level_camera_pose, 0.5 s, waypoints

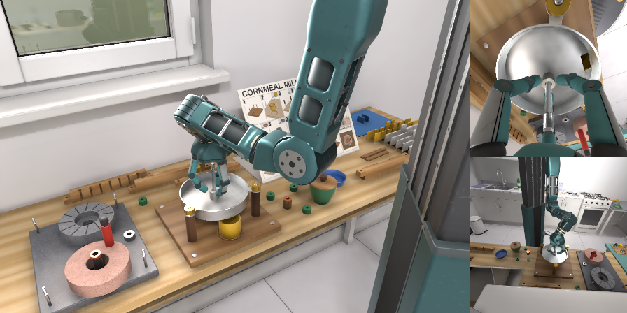R -66 538 787, 0 100 0, -42 0 -91, 30, tips 0 -23 152, 21 12 152, -20 11 152. Base. Camera 633, -1 50 87, 100 2 0
R483635447500600500458500409030t500500500i500500500m500500500 B500500500

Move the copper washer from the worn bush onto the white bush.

R486611447500600500458500409033t500498501i501500500m498501500
